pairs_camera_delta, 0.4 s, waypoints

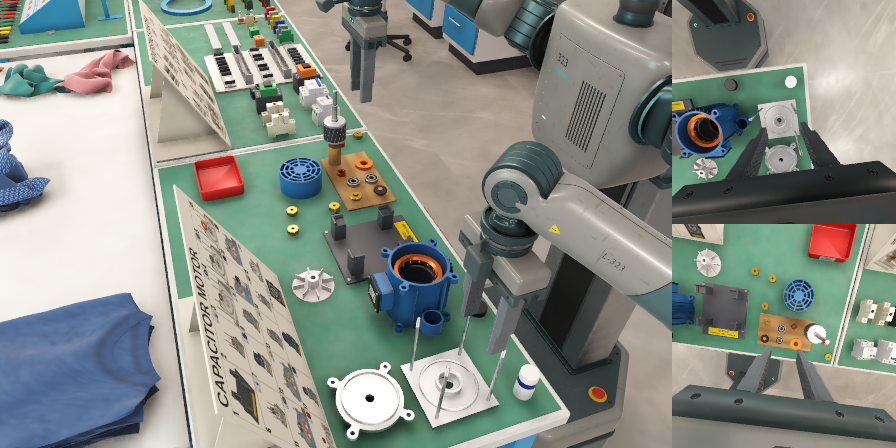R 53 -283 1171, 0 76 66, -32 -62 72, 46. L 210 146 789, 1 75 66, 34 62 -71, 60. Base. Camera 1621, 0 -75 -66

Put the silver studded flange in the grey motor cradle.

R: position x=-6 y=-33 z=+56 rotation rx=+0.4 ry=+0.1 rz=+0.0 | L: position x=-25 y=-5 z=+10 rotation rx=+0.0 ry=-0.6 rz=+0.1 | base forward=+0 left=+0 turn_left=+0.0
